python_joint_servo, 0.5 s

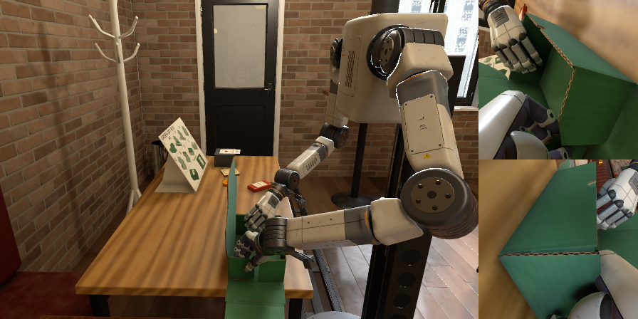R joints -5 21 -46 91 18 -14 -58, 394 -14 827, 67 3 -74, 8 99 11, 4, tips 12 35 123, 22 53 124, 4 55 123, -12 57 121, -27 58 110. L joints 4 49 -44 92 90 -30 -112, 413 214 846, 51 -8 -86, 14 99 0, 0, tips 17 -42 123, 23 -55 125, 4 -53 125, -13 -51 121, -28 -52 109. Torso joints 907. Base. Camera 416 941 1413, 2 -94 -33, -100 -2 0
right.servo_j([-0.091, 0.367, -0.797, 1.586, 0.313, -0.246, -1.021])
right.gripper.move(0.004)
right.move_thumb(0.012, 0.035, 0.123)
right.move_index(0.022, 0.053, 0.124)
right.move_middle(0.004, 0.055, 0.123)
right.move_ring(-0.012, 0.057, 0.121)
right.move_little(-0.027, 0.058, 0.110)
left.servo_j([0.075, 0.856, -0.776, 1.611, 1.570, -0.522, -1.947])
left.gripper.move(0.000)
left.move_thumb(0.017, -0.042, 0.123)
left.move_index(0.023, -0.055, 0.125)
left.move_middle(0.004, -0.053, 0.125)
left.move_ring(-0.013, -0.051, 0.121)
left.move_little(-0.028, -0.052, 0.109)
torso.move(0.907)
base.move(0.000, 0.000, 0.000)

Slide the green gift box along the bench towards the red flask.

right.servo_j([-0.095, 0.374, -0.800, 1.579, 0.285, -0.191, -1.043])
right.gripper.move(0.000)
right.move_thumb(0.018, 0.065, 0.110)
right.move_index(0.020, 0.042, 0.119)
right.move_middle(0.004, 0.050, 0.121)
right.move_ring(-0.012, 0.053, 0.120)
right.move_little(-0.027, 0.054, 0.109)
left.servo_j([0.078, 0.855, -0.777, 1.610, 1.570, -0.526, -1.948])
left.move_thumb(0.017, -0.068, 0.110)
left.move_index(0.020, -0.034, 0.115)
left.move_middle(0.004, -0.049, 0.122)
left.move_ring(-0.013, -0.050, 0.121)
